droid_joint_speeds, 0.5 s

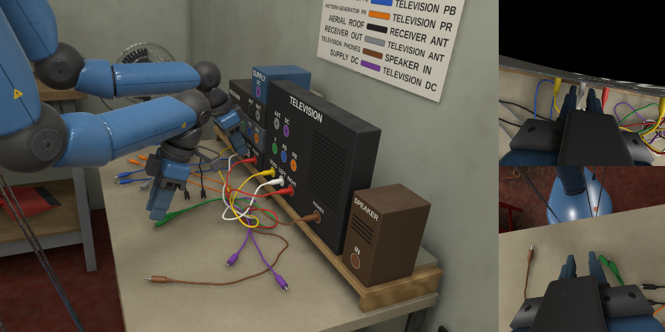R joints -33 11 79 11 -107 -146, 358 14 851, -35 0 -94, -1 100 0, 27. L joints 1 15 75 0 -64 -1, 626 227 871, 44 1 -90, 1 -100 0, 22. Torso joints 785. Base. Camera 236 -730 1308, 36 83 -43, 92 -38 5

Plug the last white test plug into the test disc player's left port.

[0.00, 0.01, -0.02, 0.00, 0.00, -0.01, 0.72, -0.15, -0.54, 0.52, -0.12, 0.68, 0.18, 0.77, 0.000, 0.000, 0.000, 0.000]
